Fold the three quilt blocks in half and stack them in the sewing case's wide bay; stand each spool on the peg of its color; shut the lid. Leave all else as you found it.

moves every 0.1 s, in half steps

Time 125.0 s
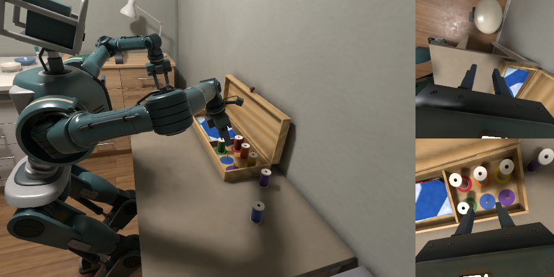C530 R525614441533594510530500405048e485553366 L453599533516599505594483531036e379560565

R522494409
R523496407500502500500
R524494409500502500504
R524494413498504500500
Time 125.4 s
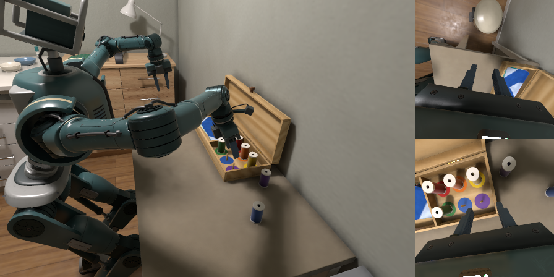C530 R530612421533594510528501404052e480555349 L453599533516599505594483531036e379560565

R521498418
R520502424500502500500e474508451
R521504427500502500500
R521504427500504500500
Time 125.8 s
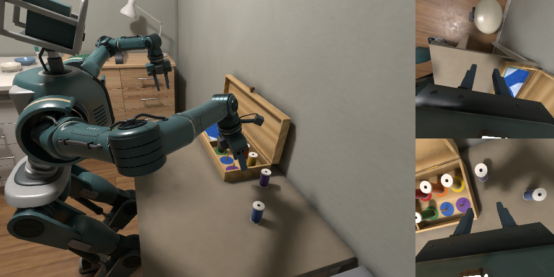C530 R534613405533594509526500404052e475557338 L453599533516599505594483531036e379560565

R522506425
R522506425
R521506427498502500500
R521508431498504500500
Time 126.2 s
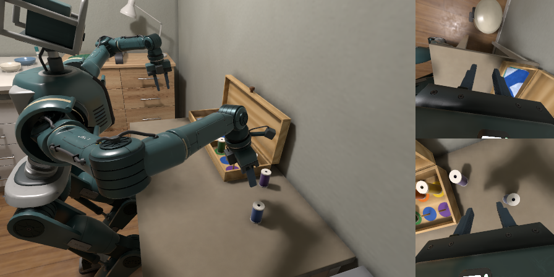C530 R539614389533594508525500403052e470562330 L453599533516599505594483531036e379560565

R520508434
R517508440500502500500
R515508448
R514508456500502500500
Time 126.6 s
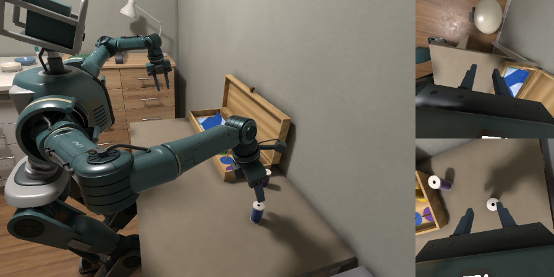C530 R543616376533594508524500403052e466565325 L453599533516599505594483531036e379560565

R510512467
R507518483e496500497
R505524495
R504524501
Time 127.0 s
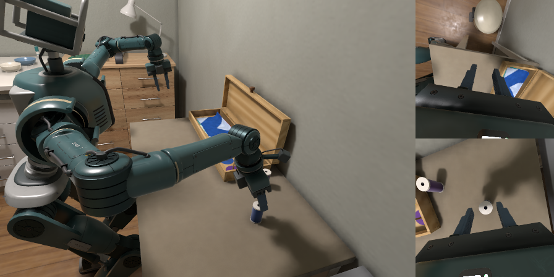C530 R544620373533594508523500403052e465566324 L453599533516599505594483531036e379560565

R502528498
R502528500
R500526500
R500526500
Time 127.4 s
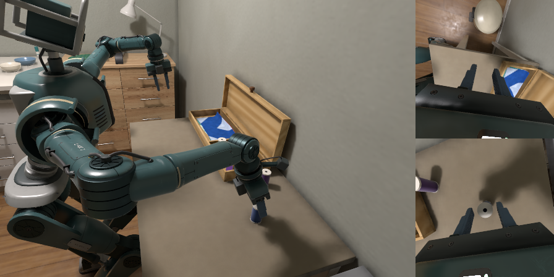C530 R544626373533594508523500403052e466567324 L453599533516599505594483531036e379560565

R500526500
R500522500
R500514500
hold
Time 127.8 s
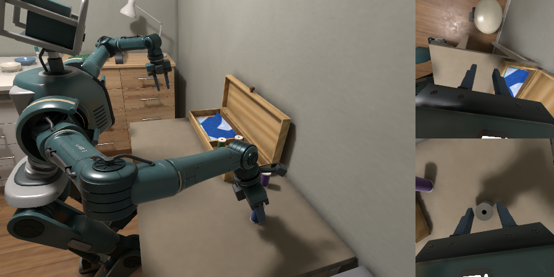C530 R545630373533594508523500403052e466569324 L453599533516599505594483531036e379560565

hold
R500500500500500500495
hold
R500500500500500500495
R500500500500500500495
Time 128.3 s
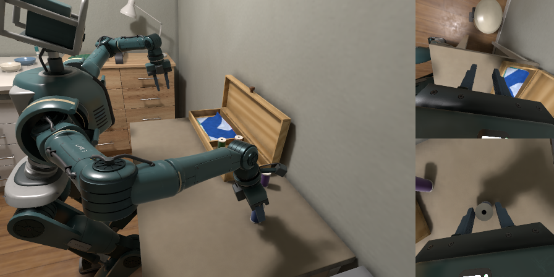C530 R545630373533594508523500403047e466569324 L453599533516599505594483531036e379560565

hold
R500500500500500500495
hold
R500498500500500500495
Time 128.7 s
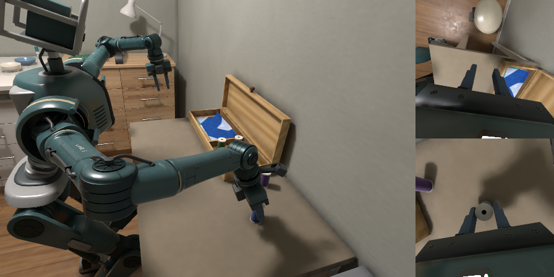C530 R545630373533594508523500403037e466569324 L453599533516599505594483531036e379560565

hold
R500500500500500500495
hold
R500500500500500500495
R500500500500500500504
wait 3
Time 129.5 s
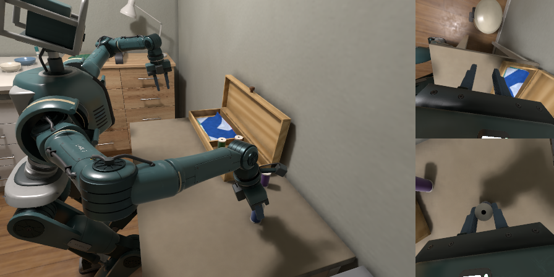C530 R545630373533594508523500403032e466569324 L453599533516599505594483531036e379560565

R500486502
R502472502
R502458502
R500452502
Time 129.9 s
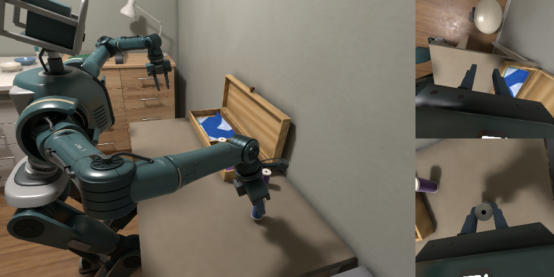C530 R545624373533594508523500403032e466567324 L453599533516599505594483531036e379560565

R500448502
R500448502
R500454502e499480504
R499462506
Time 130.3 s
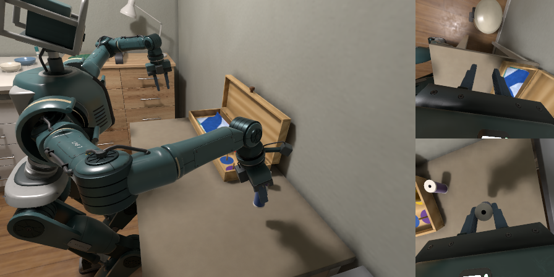C530 R544614374533594508523500403032e465564325 L453599533516599505594483531036e379560565

R496474524500498500500
R490486547500496500500
R484492568500494500500
R480494580500494500500
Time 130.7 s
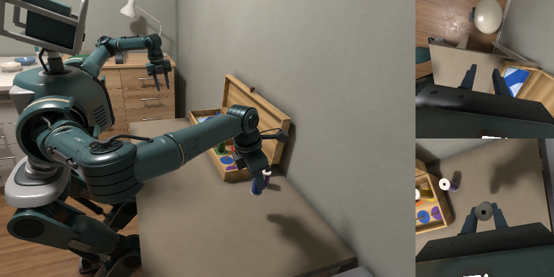C530 R542610383533594509525500403032e468562328 L453599533516599505594483531036e379560565

R478494588500492500500
R478494591500492500500e527478541
R478494591502494500500e526476545
R479496586502496500500
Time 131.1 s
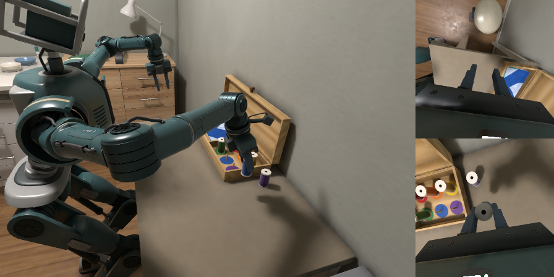C530 R538608402533594510530500405032e474557337 L453599533516599505594483531036e379560565

R480498578
R481500572500498500500
R483502570
R483504570
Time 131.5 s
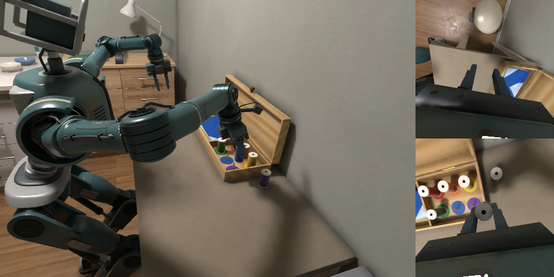C530 R533608418532594511531500405032e479555347 L453599533516599505594483531036e379560565

R483504570
R484502568e515484551
R485504562
R486504556
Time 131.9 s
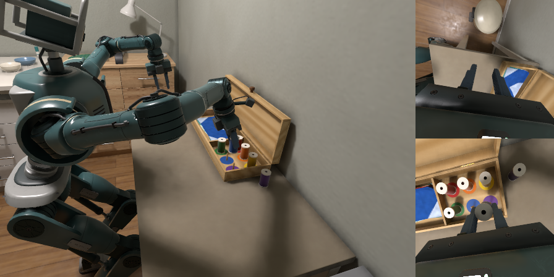C530 R530609432532594510531500405032e482552358 L453599533516599505594483531036e379560565

R487506550
R488506543
R493510527
R496514513
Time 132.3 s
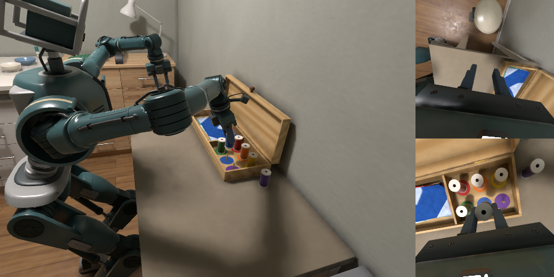C530 R528611441532594510531500405032e484552365 L453599533516599505594483531036e379560565

R499520506
R499522506
R499520506
R497514504
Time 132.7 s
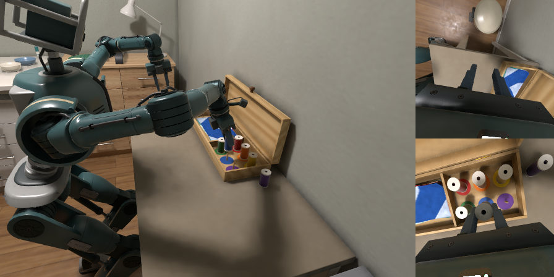C530 R527615443532594510531500405032e485554366 L453599533516599505594483531036e379560565

R498508502
hold
hold
hold
R500502500
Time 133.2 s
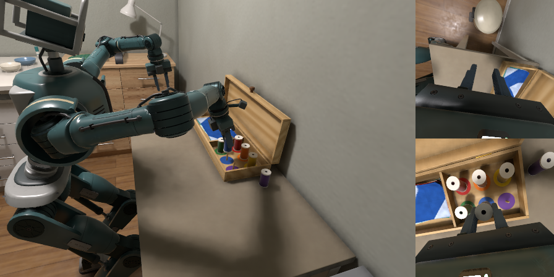C530 R527616443532594511531500405032e485554367 L453599533516599505594483531036e379560565

R502504500
R500508500
R500508500
R500510500
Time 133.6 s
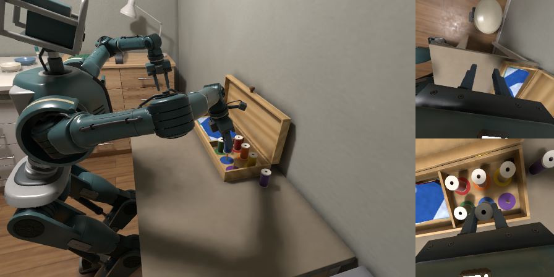C530 R527618443532594511531500405032e486555367 L453599533516599505594483531036e379560565

R500510500
R500512500
R500512500
R500512500
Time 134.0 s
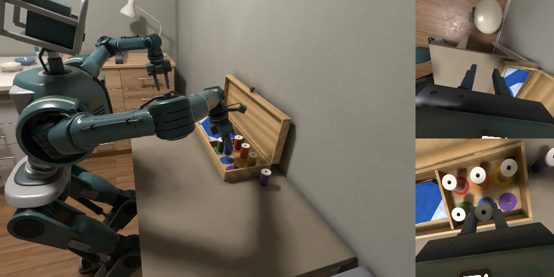C530 R527620443532594511531500405032e486556367 L453599533516599505594483531036e379560565

R500512500
R500514500
R500516500
R498518500
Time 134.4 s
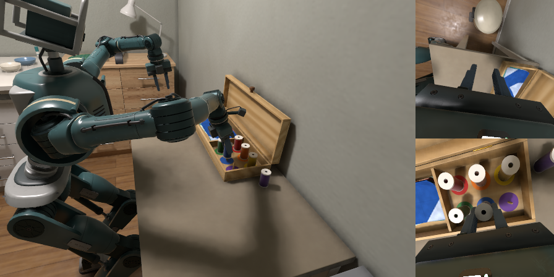C530 R527624443532594510531500405032e487557367 L453599533516599505594483531036e379560565

R498516500
R500514500
R500514500
R500514500
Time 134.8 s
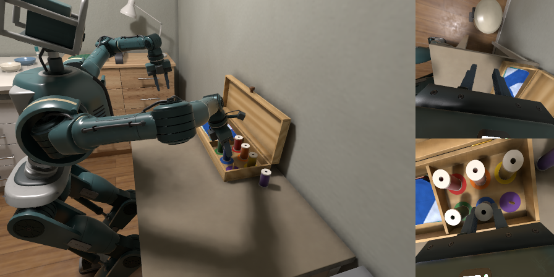C530 R527627443532594511531500405032e487559367 L453599533516599505594483531036e379560565

R500512500
hold
hold
hold
R500502500500500500510
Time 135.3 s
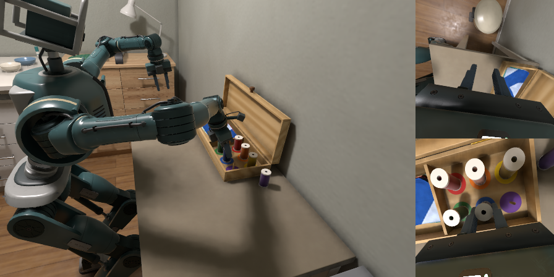C530 R527628443532594511531500405032e487559367 L453599533516599505594483531036e379560565

hold
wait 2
R500498500
R500496500
R500486500
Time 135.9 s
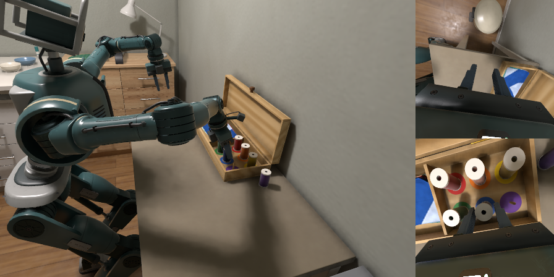C530 R527628443532594511531500405042e487559367 L453599533516599505594483531036e379560565

R498474500e494482497
R494464499e492476497
R492458499
R494458497
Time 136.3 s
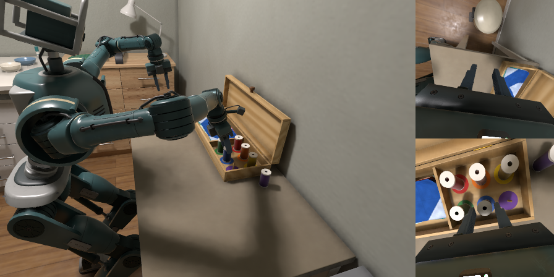C530 R526621443532594511531500405042e486555366 L453599533516599505594483531036e379560565

R496462497
R496474499
R498488500
hold
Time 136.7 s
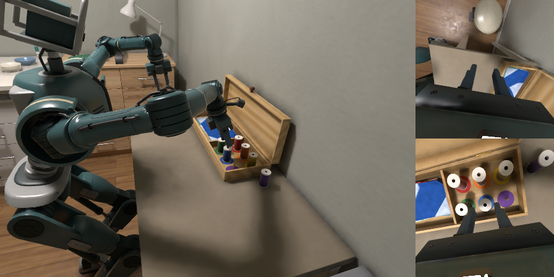C530 R525615442532594511531500405042e485553366 L453599533516599505594483531036e379560565

hold
R515498484500500500503
R530494469500500500504
R543492455
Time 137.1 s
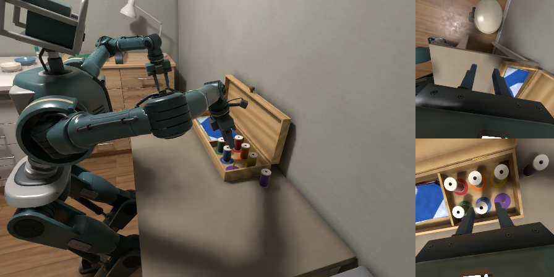C530 R528614439532594511531500405046e485554363 L453599533516599505594483531036e379560565

R548490450
R552490446
R555492445
R554500447
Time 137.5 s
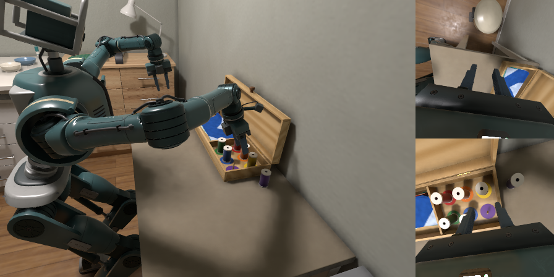C530 R539612428532594511532500405046e484556357 L453599533516599505594483531036e379560565

R554508449500500500503
R556512451
R556514451e501512494
R548516458e502506500
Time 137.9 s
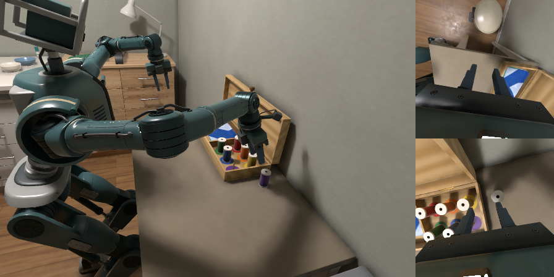C530 R551614417532594511532501405049e484559355 L453599533516599505594483531036e379560565

R539516464e504510501
R524518480
R512522492
R504526499
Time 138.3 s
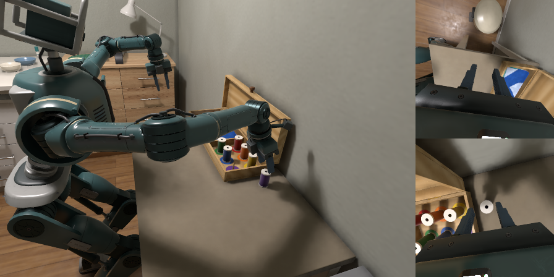C530 R557618412532594511532501405049e484562355 L453599533516599505594483531036e379560565

R504526499
R502526498
R500528500
R500526500
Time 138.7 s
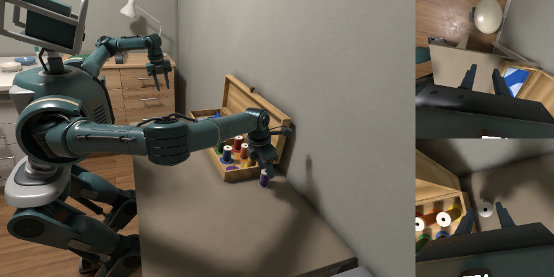C530 R558624412532594511532501405049e485564355 L453599533516599505594483531036e379560565

R500526500
R502524500
R502518500
R500508500
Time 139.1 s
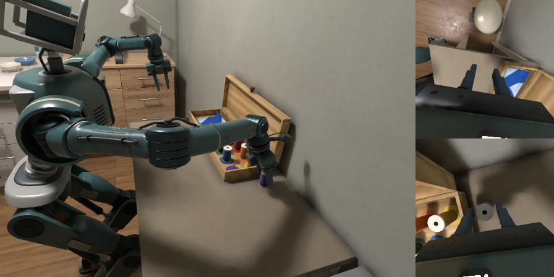C530 R558629412532594511532500405049e486566355 L453599533516599505594483531036e379560565

hold
hold
R500500500500500500495
hold
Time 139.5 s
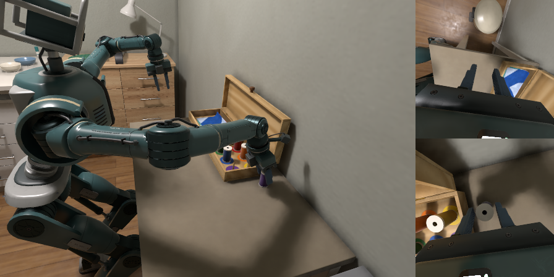C530 R558629412532594511532500405044e486567355 L453599533516599505594483531036e379560565

hold
R500500500500500500495
hold
R500500500500500500495
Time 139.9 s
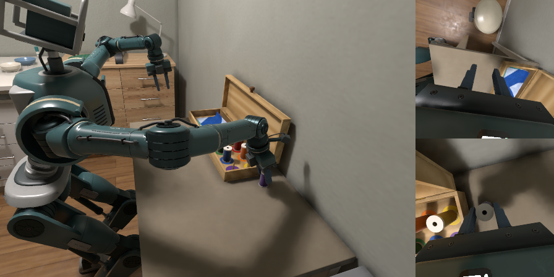C530 R558629412532594511532500405035e486567355 L453599533516599505594483531036e379560565

hold
R500500500500500500495
hold
R500500500500500500495
hold
R500500500500500500495
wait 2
R500488500500500500504
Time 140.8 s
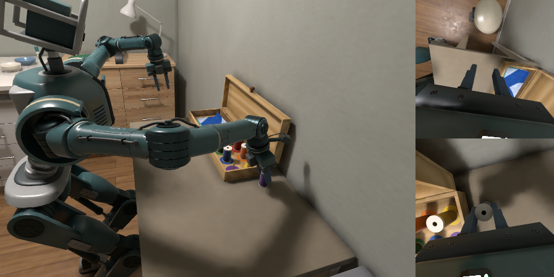C530 R558629412532594511532500405032e486567355 L453599533516599505594483531036e379560565

R500474502
R500458502
R500452502
R498448500
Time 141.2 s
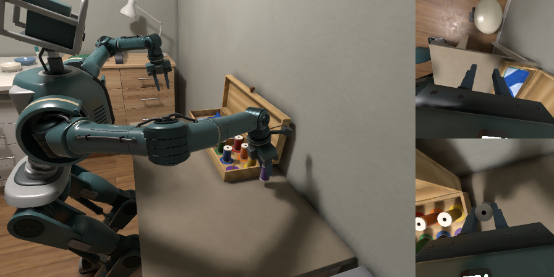C530 R558622412532594511532500405032e485564355 L453599533516599505594483531036e379560565

R498450500
R500452502
R495460503
R479470515
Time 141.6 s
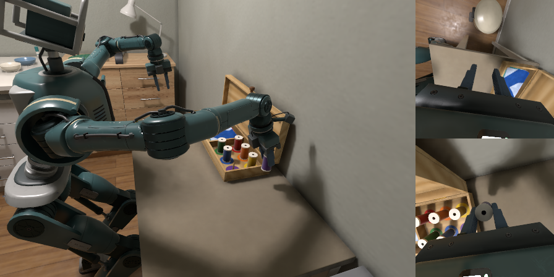C530 R557612412532594511532500405032e484560355 L453599533516599505594483531036e379560565

R459480525
R447486533e491476494
R441490536
R438496538
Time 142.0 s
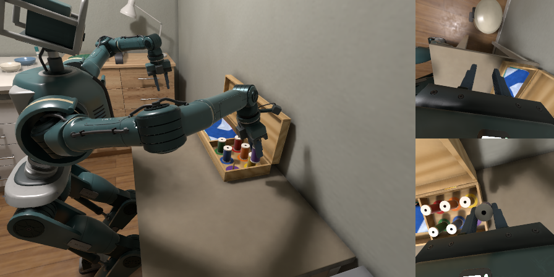C530 R546608419533594511532500405032e482555354 L453599533516599505594483531036e379560565

R441504536
R447510533
R454512528
R470514519
